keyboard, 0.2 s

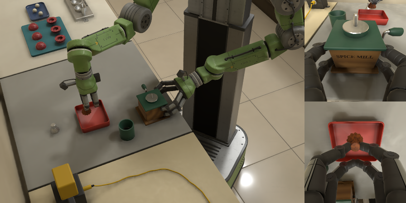R -273 1100 1075, 0 100 0, -36 0 93, 11, tips 19 -13 145, 18 14 146, -18 5 145, -18 -4 145. L -14 1139 1112, -86 34 -39, -41 1 91, 77, tips 19 46 146, 18 -47 146, -18 -47 146, -18 46 146. Base. Camera 2002, -3 71 70, 100 4 0

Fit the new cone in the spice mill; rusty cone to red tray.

R> f3 x11 L> x15
